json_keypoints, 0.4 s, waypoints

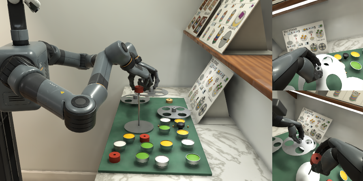R 539 -32 216, -1 33 -94, 100 0 -1, 32, tips 17 22 123, 26 71 125, 6 70 124, -13 42 57. L 623 99 175, 3 -37 -93, -100 -9 0, 15, tips 17 -30 123, 25 -61 124, 6 -62 125, -13 -42 57. Base. Camera 344 -1139 561, 15 94 -31, 99 -16 0
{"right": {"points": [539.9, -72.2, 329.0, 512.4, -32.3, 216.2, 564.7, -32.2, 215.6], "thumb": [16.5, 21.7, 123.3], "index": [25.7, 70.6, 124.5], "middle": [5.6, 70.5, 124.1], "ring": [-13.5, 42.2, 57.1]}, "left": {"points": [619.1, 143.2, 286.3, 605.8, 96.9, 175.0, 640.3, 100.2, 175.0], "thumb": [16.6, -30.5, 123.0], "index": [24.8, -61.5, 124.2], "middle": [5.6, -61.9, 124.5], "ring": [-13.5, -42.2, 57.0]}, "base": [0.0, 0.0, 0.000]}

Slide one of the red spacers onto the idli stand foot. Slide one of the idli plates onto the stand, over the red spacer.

{"right": {"points": [538.1, -72.8, 315.6, 519.3, -32.0, 202.7, 556.8, -31.9, 202.8], "thumb": [20.5, 42.7, 118.3], "index": [24.7, 58.7, 121.6], "middle": [5.6, 62.4, 121.6], "ring": [-13.4, 42.7, 56.5]}, "left": {"points": [619.5, 143.6, 286.8, 612.9, 97.9, 175.5, 632.9, 99.7, 175.4], "thumb": [18.6, -48.5, 116.8], "index": [23.9, -52.0, 121.2], "middle": [5.6, -51.4, 120.2], "ring": [-13.2, -40.9, 58.1]}, "base": [-0.2, 0.0, 0.000]}
